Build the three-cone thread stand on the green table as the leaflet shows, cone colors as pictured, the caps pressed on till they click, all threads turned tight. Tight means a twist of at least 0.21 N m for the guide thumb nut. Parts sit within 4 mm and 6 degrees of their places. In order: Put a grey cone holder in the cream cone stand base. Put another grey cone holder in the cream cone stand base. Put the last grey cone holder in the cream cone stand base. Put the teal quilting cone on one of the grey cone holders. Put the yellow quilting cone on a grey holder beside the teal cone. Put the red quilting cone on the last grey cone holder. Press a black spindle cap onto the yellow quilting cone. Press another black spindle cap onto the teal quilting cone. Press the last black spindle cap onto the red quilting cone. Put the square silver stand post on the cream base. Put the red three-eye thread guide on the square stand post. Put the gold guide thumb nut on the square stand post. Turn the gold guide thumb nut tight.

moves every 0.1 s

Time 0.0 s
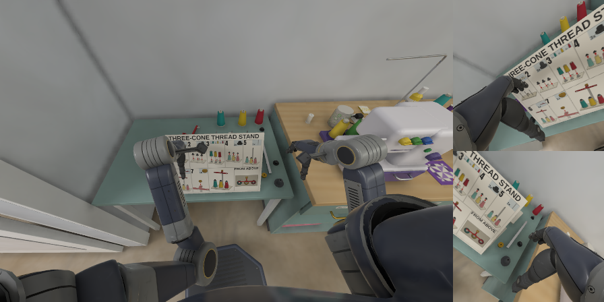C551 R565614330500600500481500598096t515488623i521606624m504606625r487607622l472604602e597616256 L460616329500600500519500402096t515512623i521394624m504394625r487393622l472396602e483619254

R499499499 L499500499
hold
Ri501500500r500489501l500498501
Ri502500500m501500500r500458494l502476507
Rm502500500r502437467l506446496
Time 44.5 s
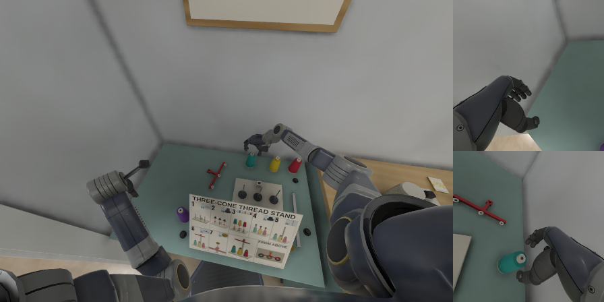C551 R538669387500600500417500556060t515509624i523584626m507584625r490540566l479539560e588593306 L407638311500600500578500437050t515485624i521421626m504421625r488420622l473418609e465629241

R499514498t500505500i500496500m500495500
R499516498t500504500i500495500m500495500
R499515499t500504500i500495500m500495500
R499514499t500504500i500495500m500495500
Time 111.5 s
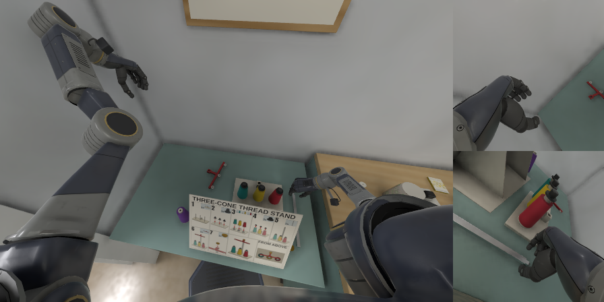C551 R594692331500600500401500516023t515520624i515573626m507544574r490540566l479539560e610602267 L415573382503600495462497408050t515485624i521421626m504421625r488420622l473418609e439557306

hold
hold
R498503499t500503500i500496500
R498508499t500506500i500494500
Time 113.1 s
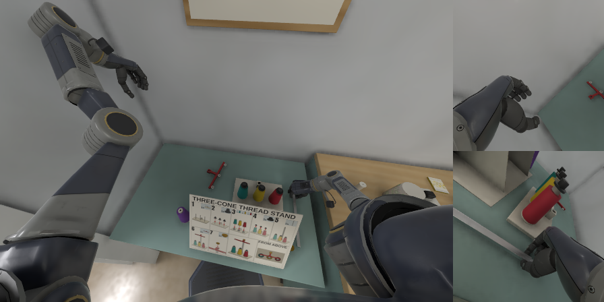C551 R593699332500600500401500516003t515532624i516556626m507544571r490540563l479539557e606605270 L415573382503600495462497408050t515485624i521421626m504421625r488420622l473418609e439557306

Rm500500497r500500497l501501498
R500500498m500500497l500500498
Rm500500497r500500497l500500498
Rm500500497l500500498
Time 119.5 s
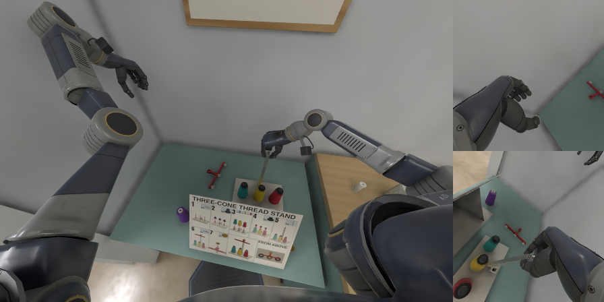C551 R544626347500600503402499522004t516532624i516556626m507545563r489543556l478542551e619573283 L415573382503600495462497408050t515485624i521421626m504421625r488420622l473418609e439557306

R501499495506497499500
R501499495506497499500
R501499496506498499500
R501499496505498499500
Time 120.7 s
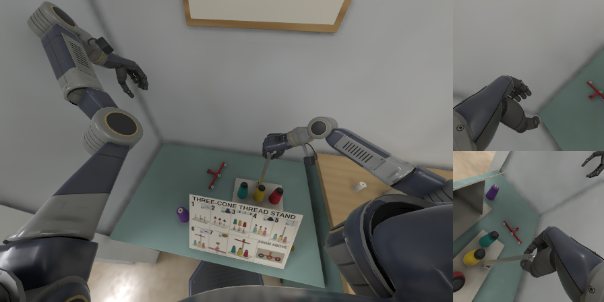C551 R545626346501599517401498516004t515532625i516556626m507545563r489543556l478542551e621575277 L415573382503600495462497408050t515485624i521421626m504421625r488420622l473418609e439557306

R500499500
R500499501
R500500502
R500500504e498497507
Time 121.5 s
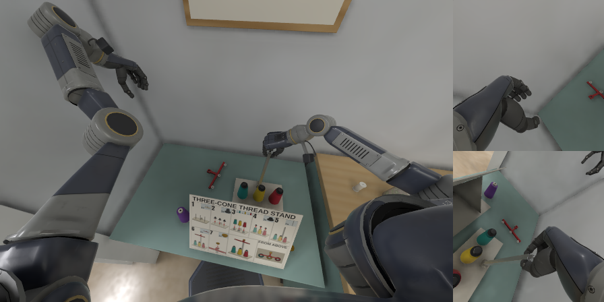C551 R546627350501599517401498516004t515532625i516556626m507545563r489543556l478542551e620575279 L415573382503600495462497408050t515485624i521421626m504421625r488420622l473418609e439557306

R500500503
hold
hold
R500499499
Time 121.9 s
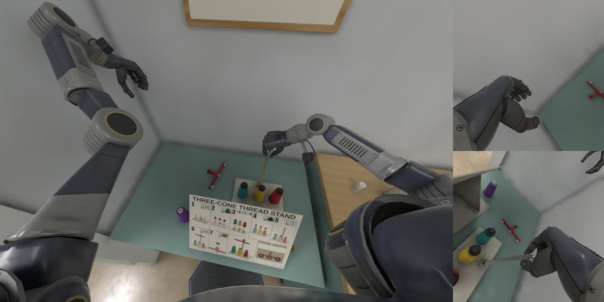C551 R546628351501599517401498516004t515532625i516556626m507545563r489543556l478542551e619575280 L415573382503600495462497408050t515485624i521421626m504421625r488420622l473418609e439557306

hold
hold
hold
hold
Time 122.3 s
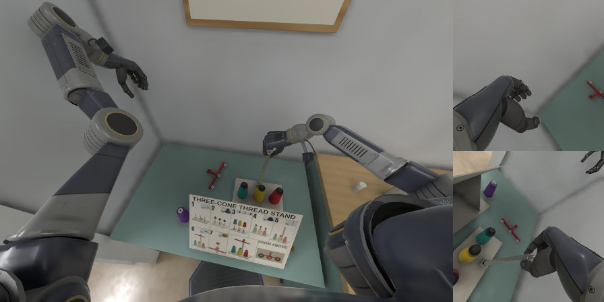C551 R547628351501599517401498516004t515532625i516556626m507545563r489543556l478542551e619575280 L415573382503600495462497408050t515485624i521421626m504421625r488420622l473418609e439557306

R498499498
R497499498
hold
R498501498
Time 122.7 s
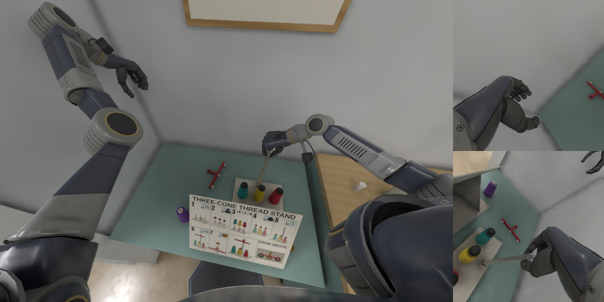C551 R546628351501599517401498516004t515532625i516556626m507545563r489543556l478542551e619575280 L415573382503600495462497408050t515485624i521421626m504421625r488420622l473418609e439557306

R499503498
R499503498
R500503499
R500503499
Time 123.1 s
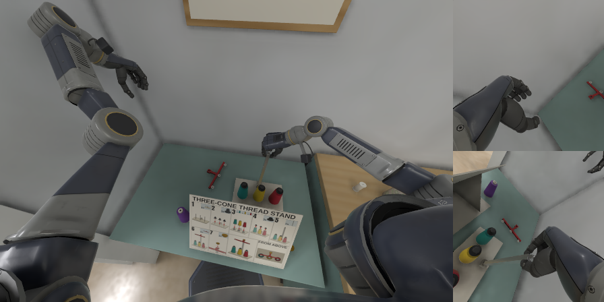C551 R546630351501599517401498516004t515532625i516556626m507545563r489543556l478542551e619576280 L415573382503600495462497408050t515485624i521421626m504421625r488420622l473418609e439557306

R499503498
hold
hold
hold
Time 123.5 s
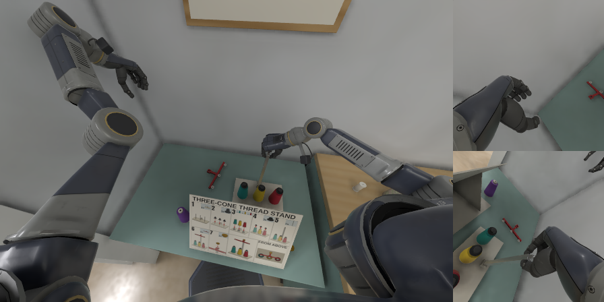C551 R546631350501599517401498516004t515532625i516556626m507545563r489543556l478542551e619577280 L415573382503600495462497408050t515485624i521421626m504421625r488420622l473418609e439557306

R499500495
R499501491
R499501490
R500501490
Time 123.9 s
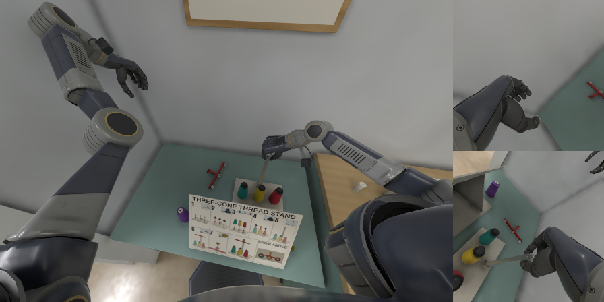C551 R546632347501599517401498516004t515532625i516556626m507545563r489543556l478542551e620577278 L415573382503600495462497408050t515485624i521421626m504421625r488420622l473418609e439557306

R499505492e501499499
R499509496
R500510498
R500510499
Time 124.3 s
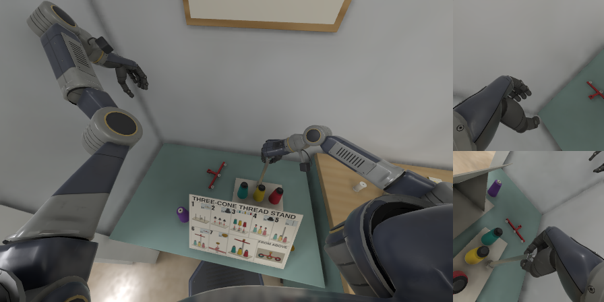C551 R546636346501599517401498516004t515532625i516556626m507545563r489543556l478542551e620578276 L415573382503600495462497408050t515485624i521421626m504421625r488420622l473418609e439556306

R499508499
R499506498
hold
hold
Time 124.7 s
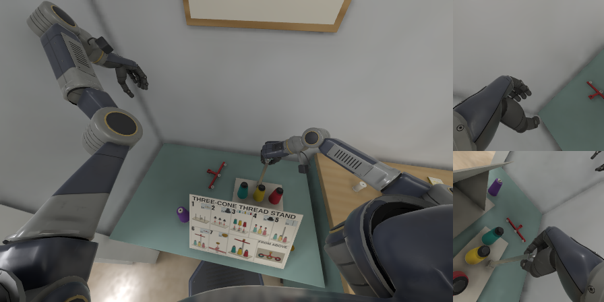C551 R546637346501599517401498516003t515532625i516556626m507545563r489543556l478542551e620580276 L415573382503600495462497408050t515485624i521421626m504421625r488420622l473418609e439556307

hold
hold
R500500499t501506498i501495498
R500499499t501500500i500499500
Rt500498500i500501500
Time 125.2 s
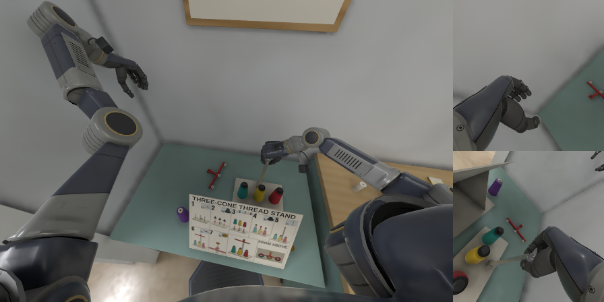C551 R546637346501599517401498516005t515531625i516557626m507545563r489543556l478542551e619580276 L415573382503600495462497408050t515485624i521421626m504421625r488420622l473418609e439556306

R500497499t500497500i500502500
R500489498t500497500i500504500
R499480498t500493500i499510500m500500502r500499502l500499501
R499475499t500490500i499514499m500497504r500498506l501497503
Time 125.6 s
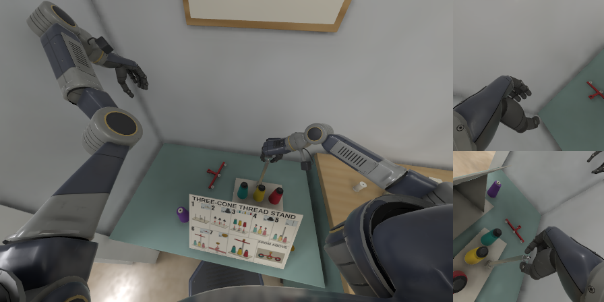C551 R546632346501599517401498516015t515525625i515564626m507545564r490542557l478541551e620578276 L415573382503600495462497408050t515485624i521421626m504421625r488420622l473418609e439556306

R498474499t500494500m500500505r500499505l500499504e502485506
R495471500498502500500t500498500m500500504l500500504e502480510
R490473502497504500500m499500506r500500502l501499504
R478495505497505500500m499500506l501499504
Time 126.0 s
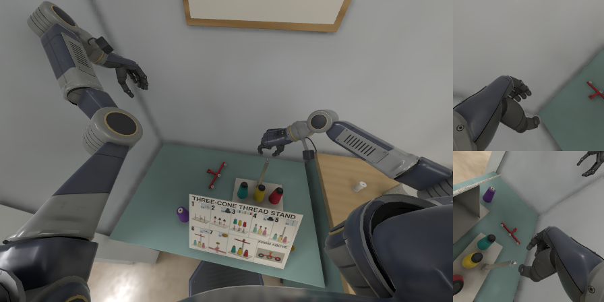C551 R542621347502599514402499520022t515521625i515573625m506543571r490541562l478539557e621570280 L415573382503600495462497408050t515485624i521421626m504421625r488420622l473418609e439556306

R467520508497505501500r500500502l501499503
R463534509498503501500m500500502r500500502e481514530
R465537508499502500500r500500502e480514528
R467537507499503500500r500500502e478516526
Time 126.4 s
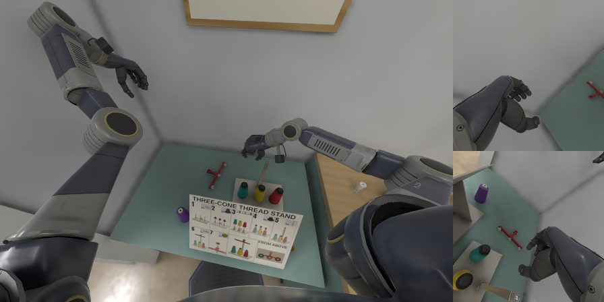C551 R527636351502600510403499525022t515521625i515573625m506543574r490541564l479539559e613575292 L415573382503600495462497408050t515485624i521421626m504421625r488420622l473418609e439556306

R467537507499503501500e475520524
R467538507499503501500e473521522
R468538507499503501500e471521521
R468538508499503501500e469521519
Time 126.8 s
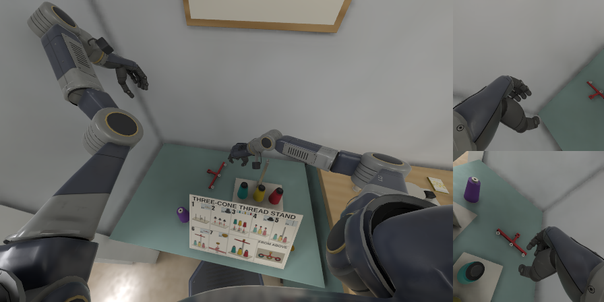C551 R512653354501600507405499530022t515521625i515573625m506543574r490541565l479539559e602583301 L416573382503600495462497408050t515485624i521421626m504421625r488420622l473418609e439557306

R468538508499503500500
R468538508499503500500
R468538508499503501500
R468539507499503501500e461519511
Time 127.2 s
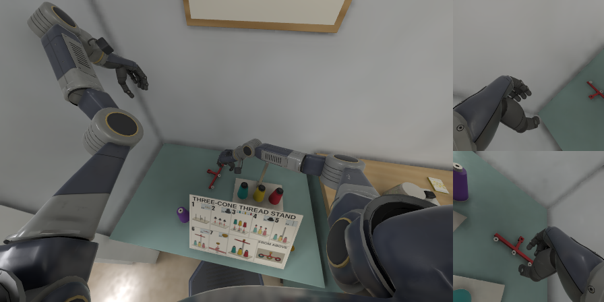C551 R498670358501600503406499534022t515521625i515573625m506543574r490541565l479539559e586593308 L416573382503600495462497408050t515485624i521421626m504421625r488420622l473418609e439557306

R469539507500503500500
R472539507500503500500 L500499498
R475537506499503501500
R482531504499503501500
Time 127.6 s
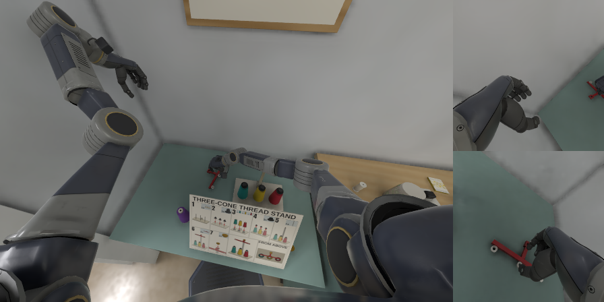C551 R486687360500600501408500538022t515521625i515573625m506543574r490541565l479539559e568601309 L416573382503600495462497408050t515485624i521421626m504421625r488420622l473418609e440557306

R491524502499503501500
R497513501
R500503499
hold
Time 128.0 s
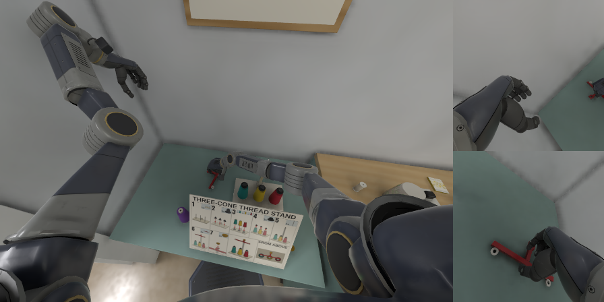C551 R484692361500600500408500540022t515521625i515573625m506543574r490541565l479539559e561605308 L416573382503600495462497408050t515485624i521421626m504421625r488420622l473418609e440557306

hold
hold
hold
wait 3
R502503498t500506500i500496500
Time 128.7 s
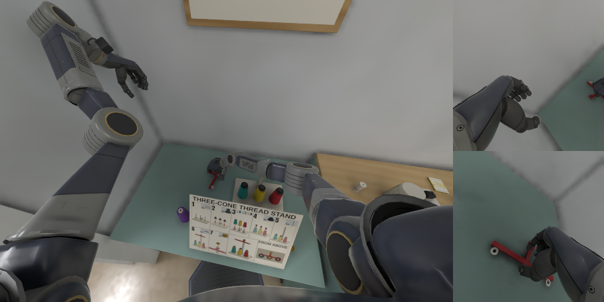C551 R484692361500600500408500540022t515521625i515573625m506543574r490541565l479539559e561605308 L415573382503600495462497408050t515485624i521421626m504421625r488420622l473418609e439557306

R502507498
R501509498t500506500i500496500
R500509498t500505500i500496500
R500508498t500505500i500496500
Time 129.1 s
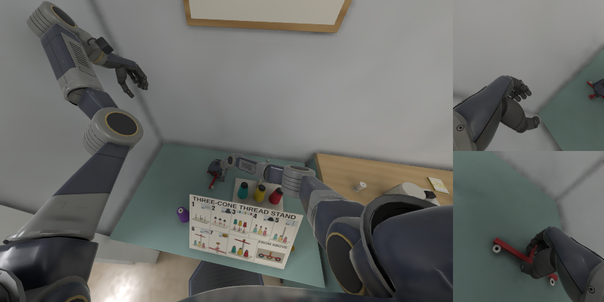C551 R484696361500600500408500540013t515528625i515569625m506543574r490541565l479539559e558607306 L415573382503600495462497408050t515485624i521421626m504421625r488420622l473418609e439557306

R501507498t500505500i500496500
R501504498t500505500i500496500
Rt500505500i500496500
Rt500506499i500496500
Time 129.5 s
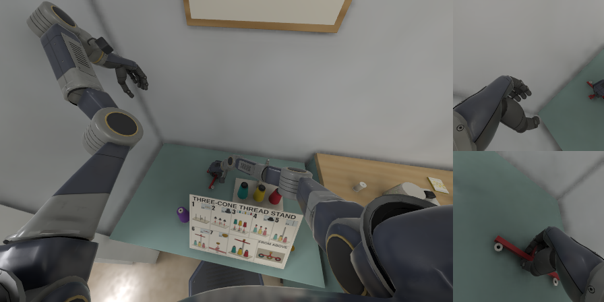C551 R484699361500600500408500540005t515533625i516564625m506543574r490541565l479539559e557608306 L415573382503600495462497408050t515485624i521421626m504421625r488420622l473418609e439557306

Rt500506499i500495500
Rt500505500i500495500
Rt500500499i500499500
Rt501505498i501495498m500500499
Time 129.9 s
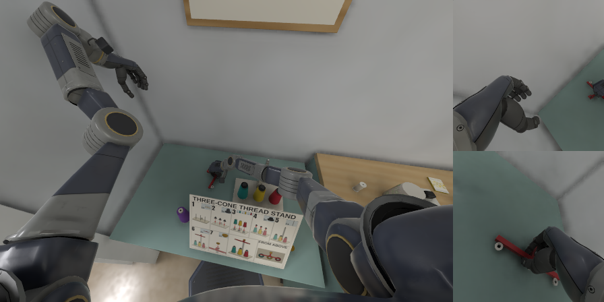C551 R484699361500600500408500540000t515537625i515561626m506543574r490541565l479539559e557608306 L415573382504600495462497408050t515485624i521421626m504421625r488420622l473418609e439557306

Rt501509497i502491497m500500497r500500497l501500498
Rt501511497i502490497
Rm500500497r500500497l501500497
Rm500500497r500500497
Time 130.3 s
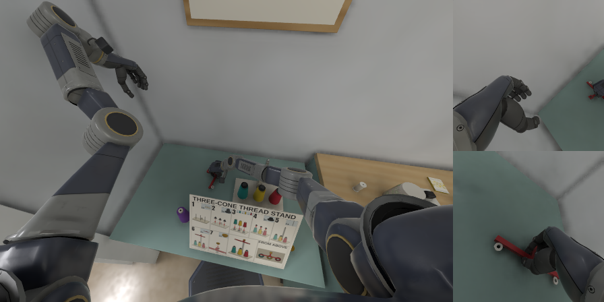C551 R484699361500600500408500540000t515538624i516560625m506543571r490541562l479539557e557608305 L415573382503600495462497408050t515485624i521421626m504421625r488420622l473418609e439557306

Rm500500497l501500497
Rm500500497r500500497
hold
Rm500500497r500501497l500501498
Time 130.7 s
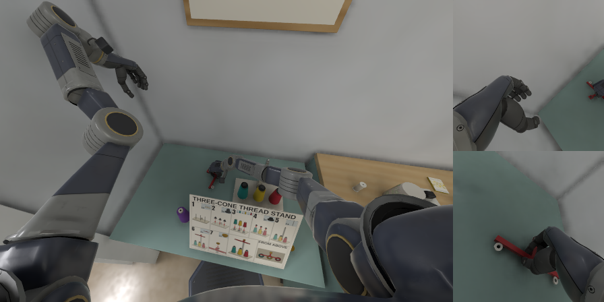C551 R484699361500600500408500540000t515538624i516560625m506544567r490540559l479539554e557608305 L415573382503600495462497408050t515485624i521421626m504421625r488420622l473418609e439557306

hold
R500497499m500500497r500501498 L500501497500499500500
R500488499m500501498l500501499e506492507 L499508489500496500500
R500476499 L498517480500493500500
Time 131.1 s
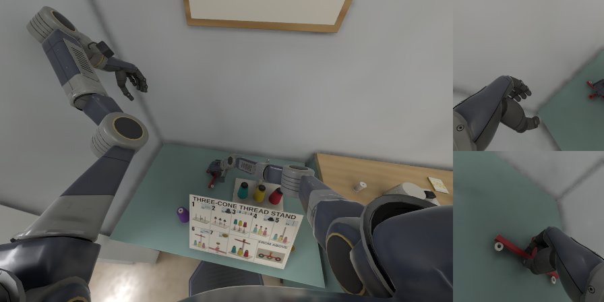C551 R484695361500600500408500540000t515538624i516560625m506544564r490541557l479541552e558606307 L415576379504600495466497406050t515485624i521421626m504421625r488420622l473418609e441560306

R501463499m500501499r500501499 L496525471501489501500
R501453498l500501499 L495532464500486501500
R501448498e523473515 L495535461500486501500
R501447498e519471514 L494536460500485501500
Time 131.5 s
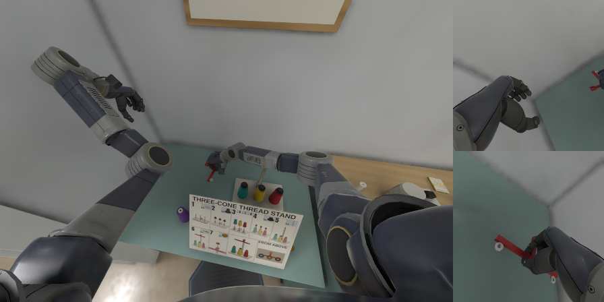C551 R484675361500600501408499540000t515538624i516560625m506545563r490542556l478542551e569596313 L413590364503600497486498401050t515485624i521421626m504421625r488420622l473418609e451580303

R500446499e516472511 L493537461499485501500
R500446499e513473510 L492537461499485500500
R500447498e511474509 L493537461500485500500
R499446498e509474508 L493536461500485501500
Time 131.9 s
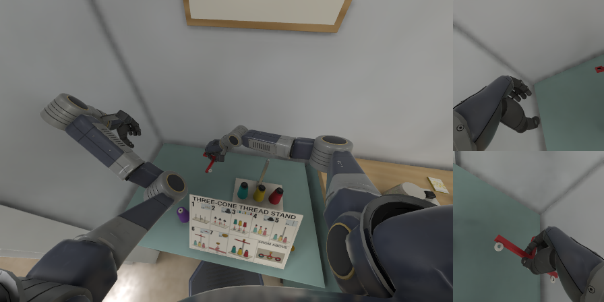C551 R485651361500600500408500540000t515538624i516560625m506545563r490542556l478542551e577584317 L410607347503600499510498400050t515485624i521421626m504421625r488420622l473418609e459599292

R500446499e507474507 L493536461499484501500
R500447499e505473507 L494537461499485501500
R500448499e503475506 L494537461500485501500
R500451499e502476505 L493536461500485500500e511528457
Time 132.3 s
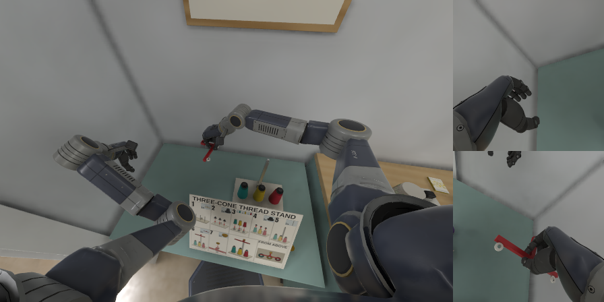C551 R485628361500600500408500540000t515538624i516560625m506545563r490542556l478542551e580572320 L407624329502600499533499406050t515485624i521421626m504421625r488420622l473418609e465615276

R499462499 L493536460500485500500e508526452
R499476499 L493536461500485501500
R499488498 L494532466500487501500
L496527471500489500500
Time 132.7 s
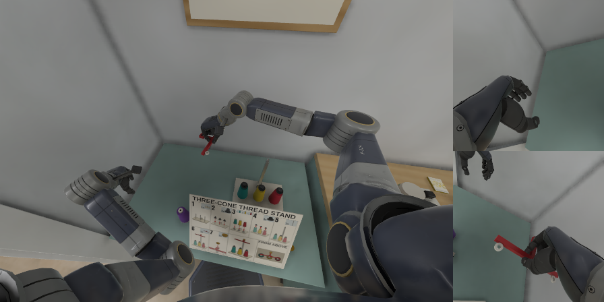C551 R484619361500600500408500540000t515538624i516560625m506545563r490542556l478542551e580566321 L405639314501600500553499415050t515485624i521421626m504421625r488420622l473418609e466626251

L497524474499490500500
Rt502510497r499501499 L497518480499492500500
L496511487500495500500e437501443
R500499499 L497508490501496500500e446495457
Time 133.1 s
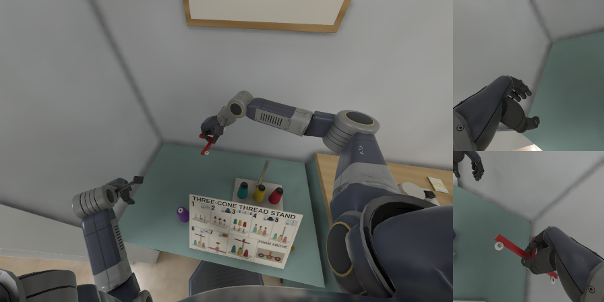C551 R484619361500600500408500540000t516538624i516560626m506545563r490543556l478542551e580566321 L403645307500600500561500421050t515485624i521421626m504421625r488420622l473418609e447630224

L498510488500496500500e469493470
L499510488500496500500
L500509489500496500500
L500509489500496500500
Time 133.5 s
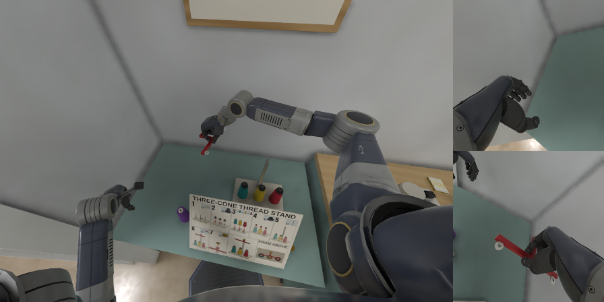C551 R484618361500600500408500540000t516538624i516560626m506545563r490543556l478542551e580566321 L403650302500600500566500425050t515485624i521421626m504421625r488420622l473418609e437627212

L499511487500496500500
L497514483500494500500
L498513485500494500500
L500506492
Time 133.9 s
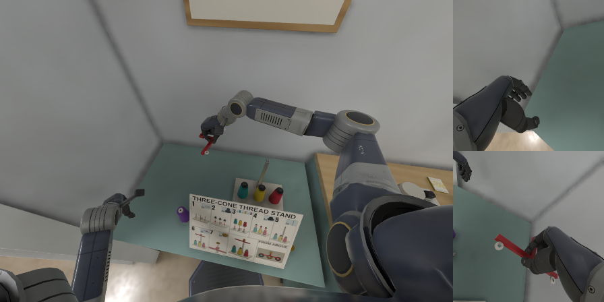C551 R484618361500600500408500540000t516538624i516560626m506545563r490543556l478542551e581566321 L402655297500600500572500430050t515485624i521421626m504421625r488420622l473418609e434623203

hold
hold
hold
hold
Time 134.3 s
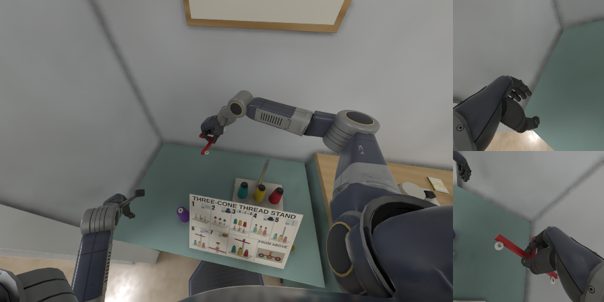C551 R484619361500600500408500540000t516538624i516560626m506545563r490543556l478542551e580566321 L402655297500600500572500430050t515485624i521421626m504421625r488420622l473418609e434622202

L499500499
hold
hold
hold
B500500498
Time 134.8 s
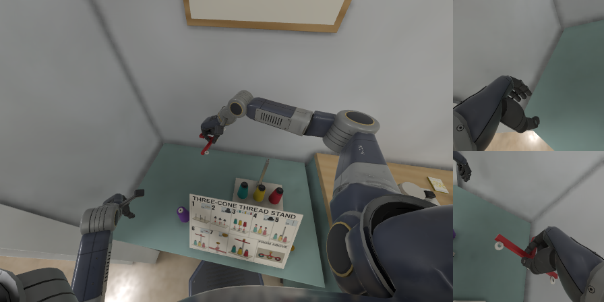C551 R484618361500600500408500540000t516538624i516560626m506545563r490543556l478542551e580566321 L402655297500600500572500430050t515485624i521421626m504421625r488420622l473418609e434623202

B500501490
B499503479
B498505468
B498507458
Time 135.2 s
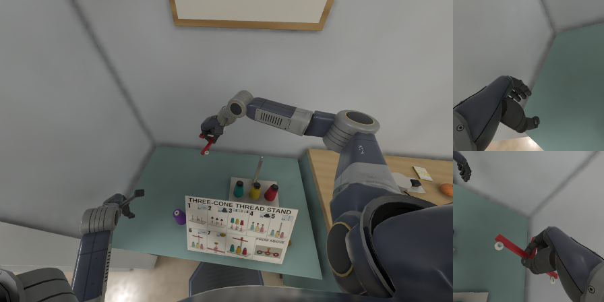C551 R484619361500600500408500540000t516538624i516560626m506545563r490543556l478542551e579566323 L402655297500600500572500430050t515485624i521421626m504421625r488420622l473418609e434623201

B498508450
B498508442
B498509435
B498511430
